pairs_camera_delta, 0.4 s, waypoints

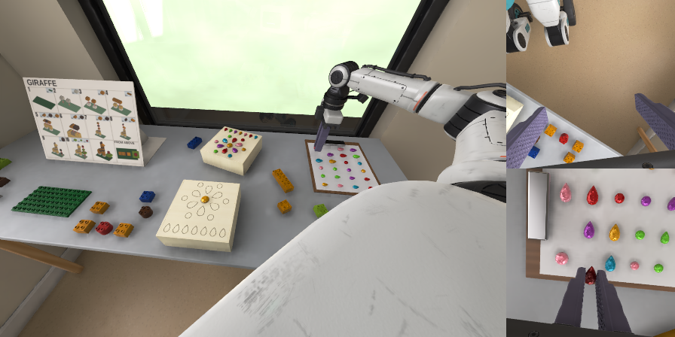R 256 -88 666, 0 69 72, -15 72 -68, 16. L -397 148 98, 0 70 72, -80 44 -42, 128. Base. Head -37 46. Camera 472, 0 -70 -72

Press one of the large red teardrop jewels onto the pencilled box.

R: position x=-111 y=+7 z=-83 rotation rx=-0.5 ry=+16.6 rz=+17.7 grip=-16 | L: position x=+0 y=+0 z=+0 | base forward=+0 left=+0 turn_left=+0.0 | head pan=+0.1 tilt=+0.0
